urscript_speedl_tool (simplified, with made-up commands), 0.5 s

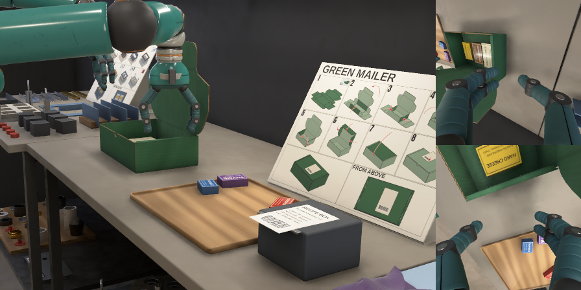R -107 266 1323, 0 100 0, 97 0 24, 81, tips 0 -50 146, 12 48 146, -12 49 146. L -319 212 1683, 30 86 -40, -40 50 77, 30, tips 0 24 146, 12 -23 147, -12 -23 147. Base. Camera 385, 0 23 97, 100 -1 0

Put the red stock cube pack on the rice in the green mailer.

right: speedl(in_tool([-0.251, 0.098, -0.005, 0.01, 0.01, 0.56]), a=5)
right: rq_move(119)
right: set_thumb([0.000, 0.008, 0.000])
right: set_index([0.000, -0.013, 0.000])
right: set_middle([0.000, -0.013, 0.000])
left: speedl(in_tool([0.000, 0.000, 0.000, 0.00, 0.00, 0.00]), a=5)
left: rq_move(194)
left: set_thumb([0.000, 0.000, 0.000])
left: set_index([0.000, 0.000, 0.000])
left: set_middle([0.000, 0.000, 0.000])
set_base([0.000, 0.000, 0.000])
